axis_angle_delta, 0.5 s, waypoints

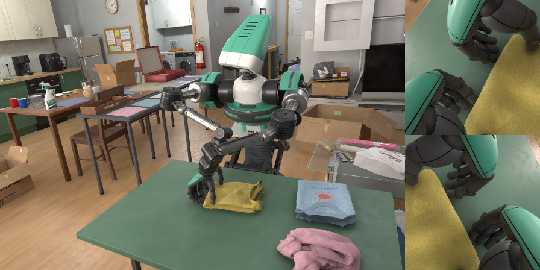R 503 -17 21, -15 15 -98, 65 -72 -21, 43, tips 15 18 125, 21 76 126, 4 76 125, -12 76 122, -27 78 109. L 611 8 21, 6 20 -98, 30 93 21, 43, tips 15 -18 125, 21 -76 126, 4 -76 125, -13 -76 121, -28 -78 109. Base. Camera 1429 481 628, -81 -47 -34, -47 88 -9

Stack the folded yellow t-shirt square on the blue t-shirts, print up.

right position: -0.1 -0.1 -0.4; rotation: 0.83 0.56 -0.07 0.4; gripper: 3.5; thumb: 0.0 0.5 0.0; index: 0.0 -0.4 0.0; middle: 0.0 -0.4 0.0; ring: 0.0 -0.4 0.0; little: 0.0 -0.5 0.0
left position: 0.0 0.0 -0.4; rotation: 1.00 0.03 -0.06 0.5; gripper: 3.5; thumb: 0.0 -0.6 0.0; index: 0.0 0.4 0.0; middle: 0.0 0.4 0.0; ring: 0.0 0.3 0.0; little: 0.0 0.4 0.0
base: 0.0 0.0 0.0
